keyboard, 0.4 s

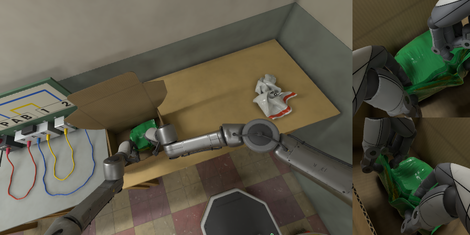R -223 826 230, -5 99 -16, -83 5 56, 0, tips 19 45 122, 20 59 125, 7 48 68, -11 47 60. L -316 827 195, 17 99 1, 33 -5 -94, 0, tips 18 -40 122, 20 -56 124, 7 -48 68, -11 -46 60. Base. Camera 1693, -11 90 42, 99 12 0

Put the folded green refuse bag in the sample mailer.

R> d3 f7 s6 k2 l3 z7 thumb -7 -46 18 index -8 42 22 middle 0 -2 8 ring 0 -1 9 L> d3 f7 s6 k3 l1 z6 thumb -6 43 17 index -9 -45 23 middle 0 3 9 ring 0 2 11
